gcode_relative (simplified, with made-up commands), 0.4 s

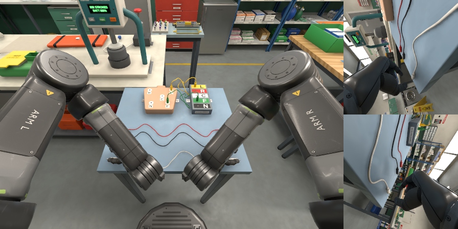R 304 -238 47, -3 -85 -53, 100 -3 0, 11, tips 15 28 124, 15 65 125, 6 44 74, -10 41 66, -21 39 59. L 309 226 47, -1 84 -54, -100 -1 0, 11, tips 15 -28 125, 15 -65 125, 6 -43 74, -10 -40 66, -21 -39 59. Base. Head 0 49. Camera 74 0 558, 65 0 -76, 0 -100 0

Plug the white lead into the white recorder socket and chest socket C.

T1 G91 G1 X0.1 Y-0.1 Z-1.5 A0.0 B0.0 C0.0 S11.1
T2 G91 G1 X0.2 Y-0.1 Z-1.9 A0.0 B0.0 C0.0 S10.6
